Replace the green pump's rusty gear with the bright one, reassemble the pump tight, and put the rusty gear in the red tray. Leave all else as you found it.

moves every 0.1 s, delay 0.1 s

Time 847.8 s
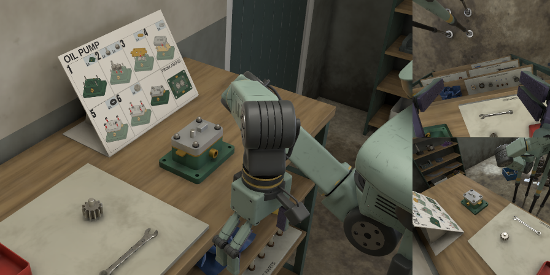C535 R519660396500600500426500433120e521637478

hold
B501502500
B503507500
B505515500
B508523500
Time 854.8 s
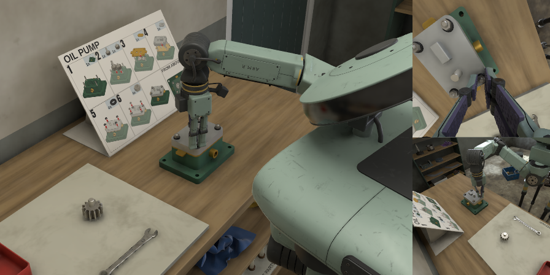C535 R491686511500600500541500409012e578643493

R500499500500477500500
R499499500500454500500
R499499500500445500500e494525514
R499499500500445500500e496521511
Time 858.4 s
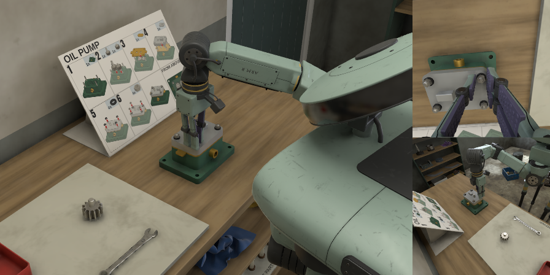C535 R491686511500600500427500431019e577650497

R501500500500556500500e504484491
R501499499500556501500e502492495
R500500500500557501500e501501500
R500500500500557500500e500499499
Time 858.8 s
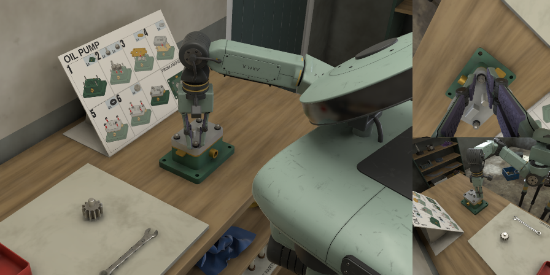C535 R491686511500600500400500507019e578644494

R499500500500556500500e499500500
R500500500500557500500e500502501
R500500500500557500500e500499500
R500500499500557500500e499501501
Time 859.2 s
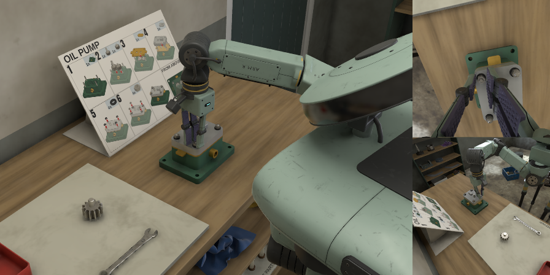C535 R491686511500600500438500578019e578644494

R499500499500558500500e500499499
R499500500500557500500e500500500
R500500501500558500500e500500500
R500500500500557500500e501499499
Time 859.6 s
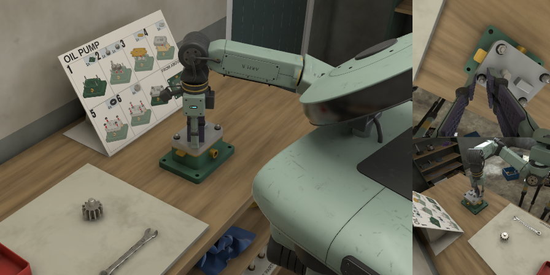C535 R491686511500600500516500599019e578643493

R500500500500558500500e500501500
R500499500500557500500e500499500
R500500500500556500500e500500500
R500500500500557500500e500501501
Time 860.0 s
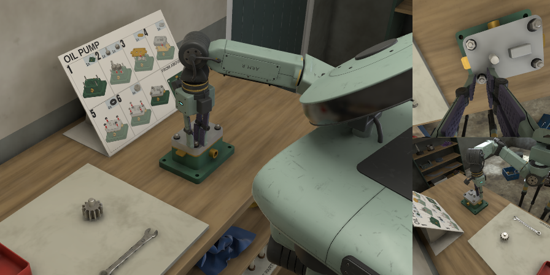C535 R491686511500600500584500554019e578643493

R500500501500557500500e500500500
R500500501500557500500e499501501
R500500500500558499500e499498499
R500500500500556500500e499500500
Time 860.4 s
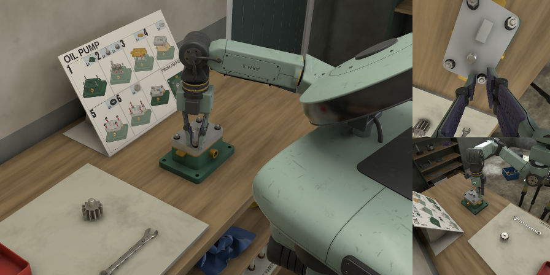C535 R491686511500600500596500473019e578643494

R500500500500547500500e500499499
R500500500500536500500e500505503
R500500500500520500500
R500501500500507500500e499505503
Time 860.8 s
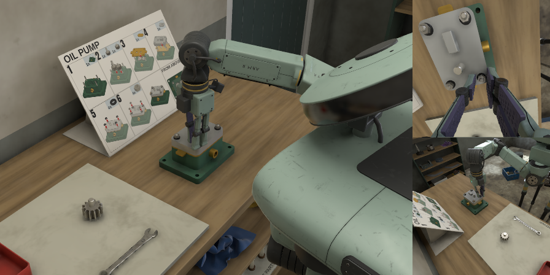C535 R491686511500600500562500422019e578644494

hold
hold
R500500500500500500481
hold
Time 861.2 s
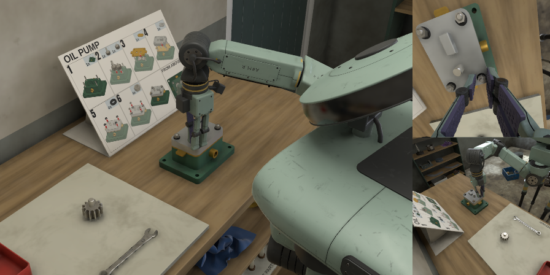C535 R491686511500600500560500420019e578645494

hold
hold
hold
hold
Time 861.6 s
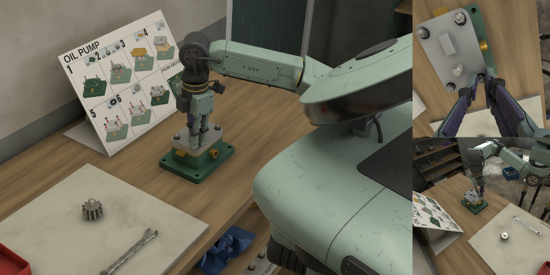C535 R491686511500600500560500420013e578645494

R500500501500496500500
R499499501500476500500
R499499500500456500500
R499499500500446500500
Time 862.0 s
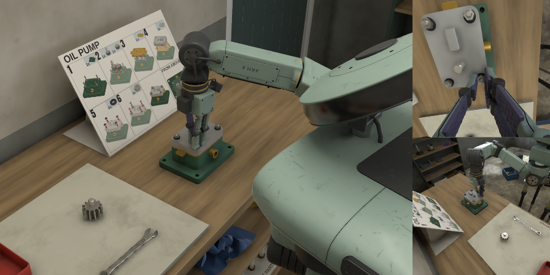C535 R491686511500600499577499436012e577647495

R499499500500443501500e498511506
R499499500500442501500
R499499500500442501500e500501500
R499499500500443501500e500498499
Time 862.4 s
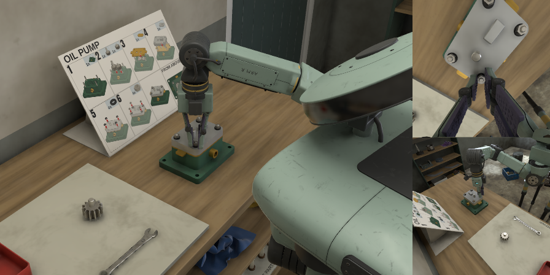C535 R491686511500600500599500513012e576653499

R499499500500443501500e501497498
R499499500500442501500e501496498
R499499500500442501500e500500500
R499499500500444501500e500501501
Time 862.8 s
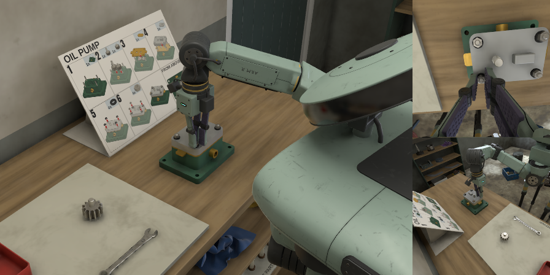C535 R491686511501600500557500582012e576651498

R499499499500442501500e500502501
R499499499500443501500e501499499
R499499499500442501500e500503501
R499499499500444500500e500500500
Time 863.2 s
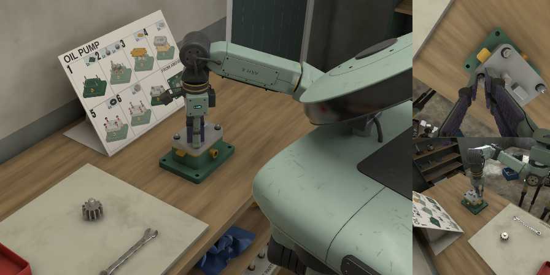C535 R492686511500600500476500597012e577652498

R499499499500444500500e500500500
R499499499499442500500e501498499
R499499499499443500500e500502501
R499499499499442500500e500500500
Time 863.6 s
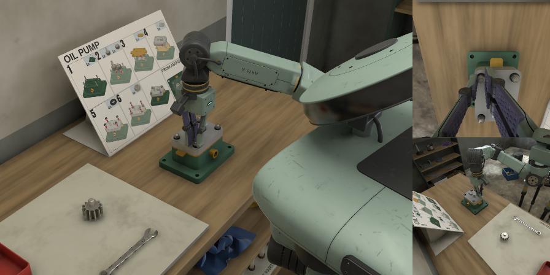C535 R491686511500600500412500548012e576652498

R499499499500443500500e501498499
R499499499500443500500e500500500
R500499499499442500500e500500500
R500499499499443500500e499502501
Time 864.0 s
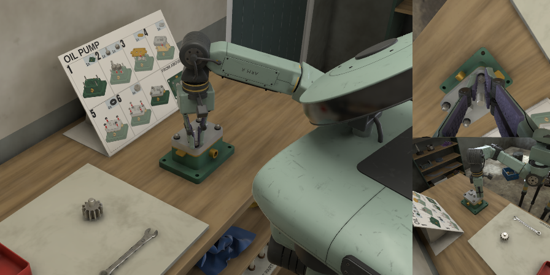C535 R491686511500600500405500468012e576652498

R500499499500444500500e498506503
R500499499500451500500e499501501
R500499500500462500510e499499500
R500499500500478500507
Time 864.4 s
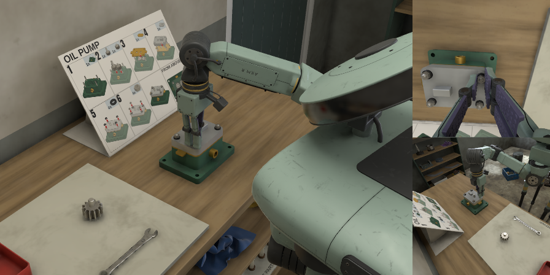C535 R491686511500600500453500412013e576653499

hold
hold
R500500500500504500500
R500500500500523500500
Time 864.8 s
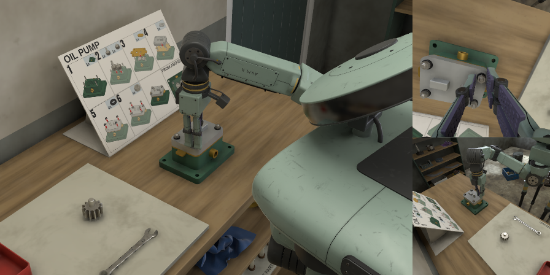C535 R491685511500600500464500407019e576653499

R500500500500544500500
R500500499500555500500e505476487
R500500499500556500500
R500500500500557500500e503488493
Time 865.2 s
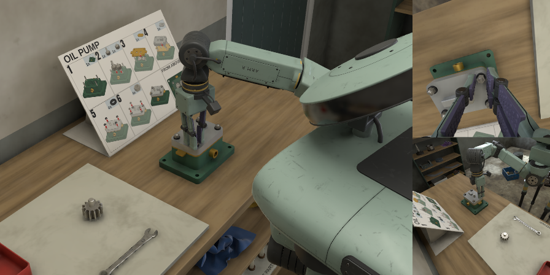C535 R491686511500600500415500447019e577647496

R501500500500556501500e503496497
R500500500500557501500e501500500
R500500500500557500500e500501501
R499500500500557500500e499499500
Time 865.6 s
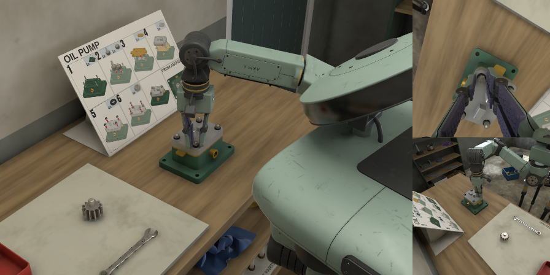C535 R491685511500600500404500527019e578644493

R500500500500556500500e500501500
R500499500500556500500e499500500
R500500500500557500500e500500500
R500500500500558500500e499501501
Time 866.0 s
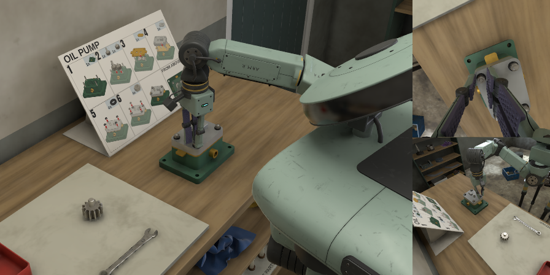C535 R491685511500600500455500589019e578644494

R500500500500557500500e501499499
R499500500500558500500e499501501
R500500500500557500500e500498499
R500500500500556500500e501500500
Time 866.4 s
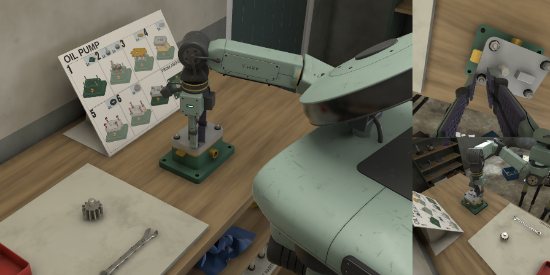C535 R491686511500600500537500593019e577644494

R500500500500556500500e500501501
R499500500500557500500e500499499
R500500500500556500500e500501500
R500500500501556500500e501499499
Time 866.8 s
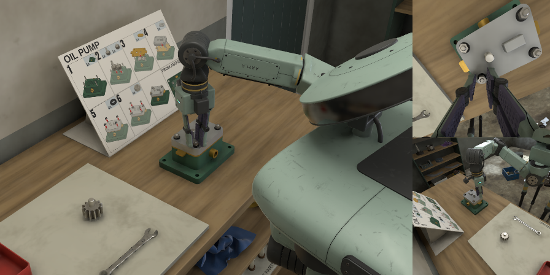C535 R491686511500600500593500536019e578643494

R500500501500557500500e500500500
R500500500500558500500e500501501
R500500500500555500500e500499500
R500500500500549500500e500500500
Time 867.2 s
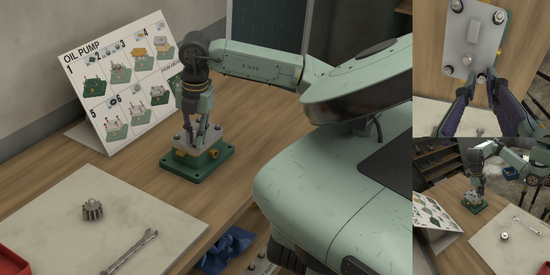C535 R491686511500600500589500455019e578643494

R500500500500539500500e500503501
R500500500500522500500
hold
hold
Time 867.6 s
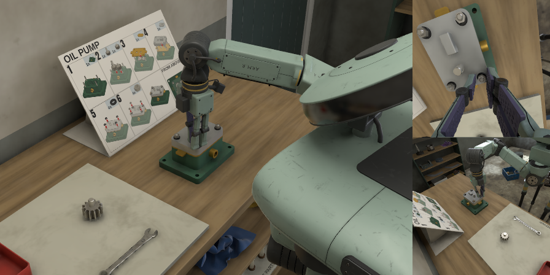C535 R491686511500600500559500420019e578644494

hold
R500500501500500500481
hold
R500500500
hold
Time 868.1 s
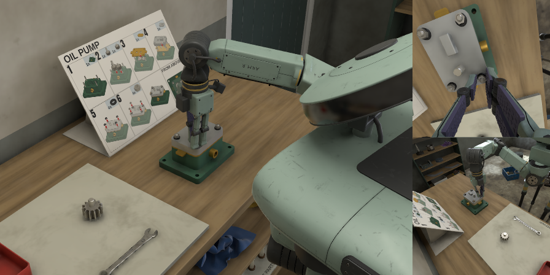C535 R491686511500600500559500419014e578643494

hold
hold
hold
hold
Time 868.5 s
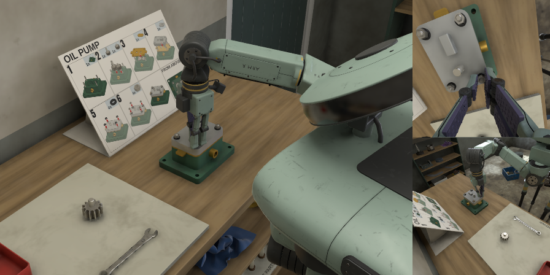C535 R491686511500600500559500420011e578643493

R499500500500488500500
R499500500500465500500
R499500500500449500500
R499500500500443500500
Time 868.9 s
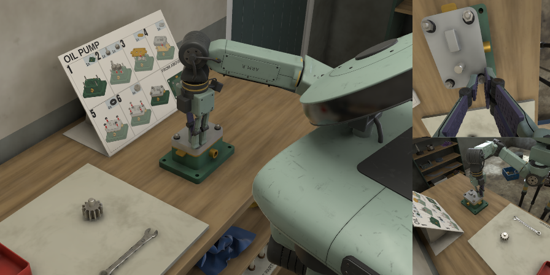C535 R491686511500600500575500434011e577646495

R499500500500442500500e497513507
R499500500500443500500e498508504
R500500500500443500500e500500500
R500500500499442500500e501499499
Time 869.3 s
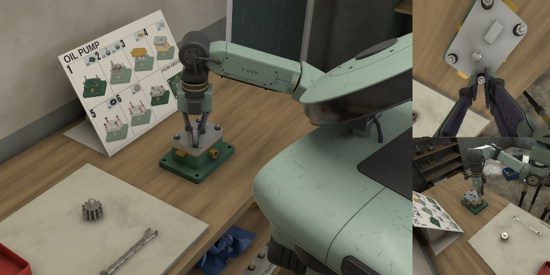C535 R491686511501600500599499511011e576652498

R500500500499443500500e501500500
R500500500500444500500e500502501
R500500500500443501500e500502501
R500500500500443500500e501498499
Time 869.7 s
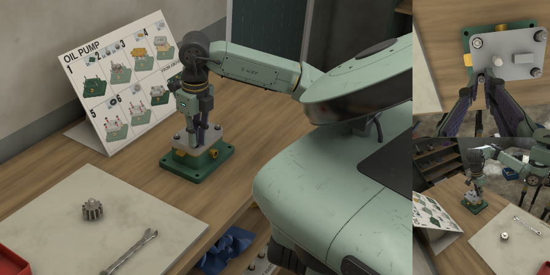C535 R491685511500600500558499582011e576652498

R500500500500443500500e500498499
R500500500500444500500e501499499
R499500500500443500500e499503501
R499500500500442500500e500500500
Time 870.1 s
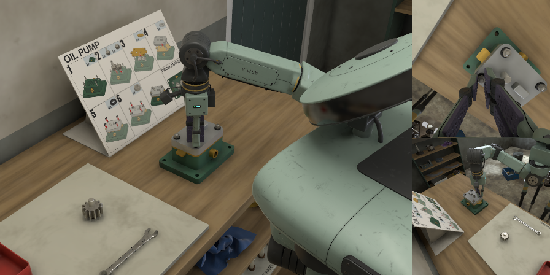C535 R491685511500600500479500598011e577651498

R499500500499443500500e501498499
R499500500499443500500e500499500
R499500500500442500500e499502501
R499500500500442500500e499502501
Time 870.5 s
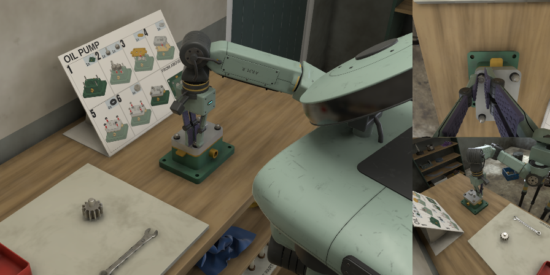C535 R492685511500600500413500550011e577651498

R499500500500443500500e500498499
R499500500500443500500e499501501
R499500500499444500500e499501501
R499500500499443500500e498503502
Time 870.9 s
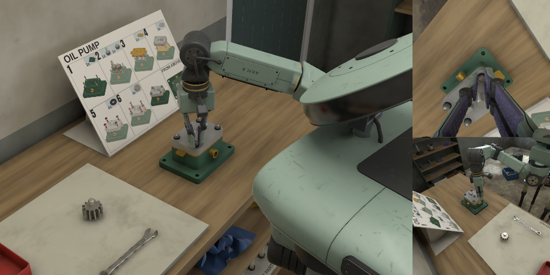C535 R492685511500600500405500468011e576652498

R499500500500447500500
R499500500500456500500e496512506
R499500500500470500510e499504502
R499500500500486500508
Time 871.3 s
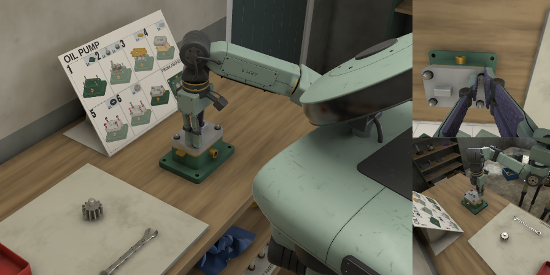C535 R491685511500600500453500412011e575655500

hold
R500500500
R501500500500513500500
R500500500500535500500
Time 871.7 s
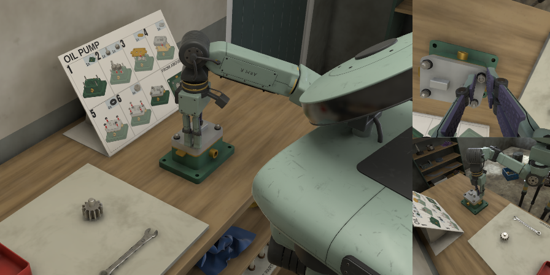C535 R491685511500600500464500407019e575655500

R500500500500551500500e506478489
R500499500500557500500
R501499500500556501500
R500500500500557501500e503487492
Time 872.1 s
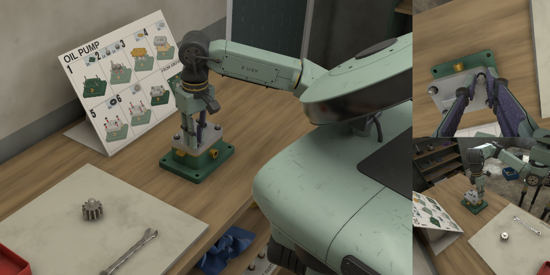C535 R491685511501600500415500447019e577647496

R500500500500556500500e501492495
R500500499500557500500e500499499
R500499500500557500500e500501500
R500500500500557500500e500500500
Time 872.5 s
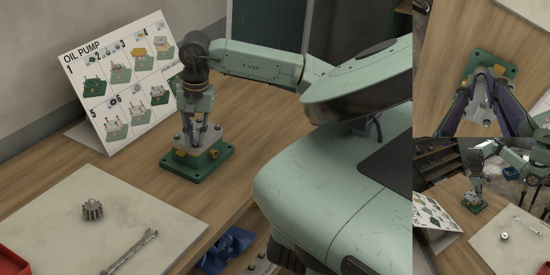C535 R491685511500600500404500527019e578643493

R500500500500558500500e500501501
R500500500500556500500e500498499
R499500500500556500500e500500500
R499500500500557500500e500500500
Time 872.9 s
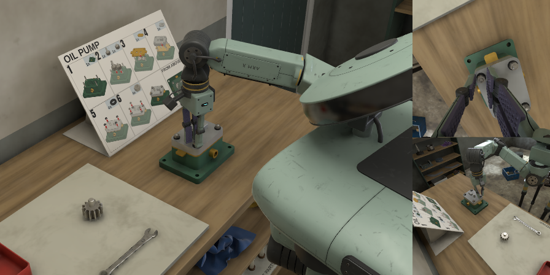C535 R491685511500600500455500589019e578643493

R499500500500557500500e500499500
R500500500500558500500e500501501
R500500500500557500500e500499499
R500500500500557500500e500500500
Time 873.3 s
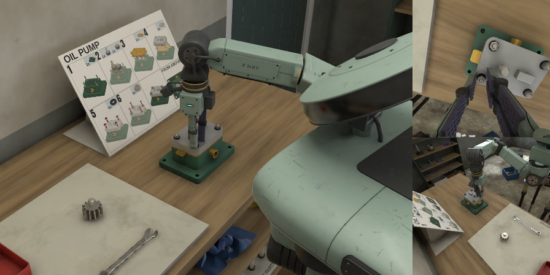C535 R491685511500600500537500593019e578643493

R500500500500557500500e500500500
R500500500500557500500e500501501
R500500500500557500500e499504502
R500500500500556500500e499503502
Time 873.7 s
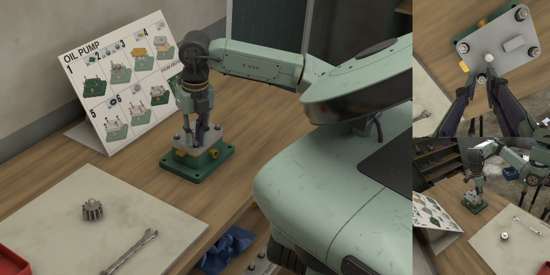C535 R491685511500600500594500534019e578643493

R500500501500557500500e499499500
R500500501500558500500e499501501
R500500500500553500500e500499499
R500500500500545500500e500494496
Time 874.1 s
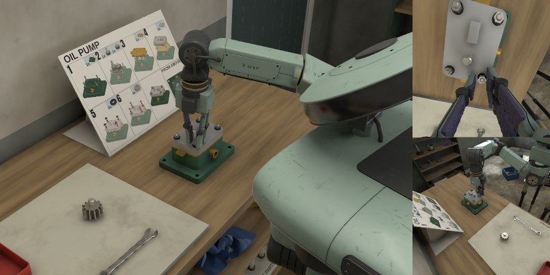C535 R491685511500600500589500454019e578644494

R501500500500532500500e500496498
R500500500500515500500
hold
hold
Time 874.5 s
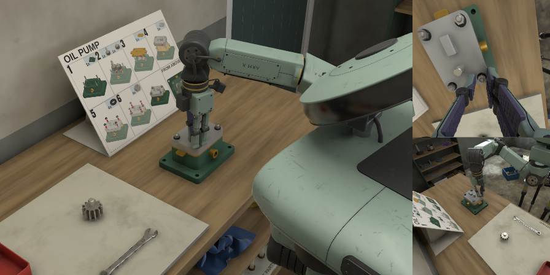C535 R491685511500600500558500418019e578642493

hold
R500500500500500500481
hold
hold
hold
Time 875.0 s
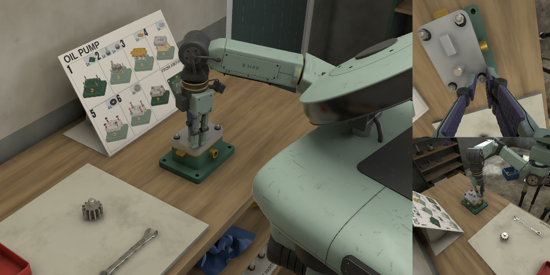C535 R491685511500600500558500418015e578642493

hold
hold
hold
hold
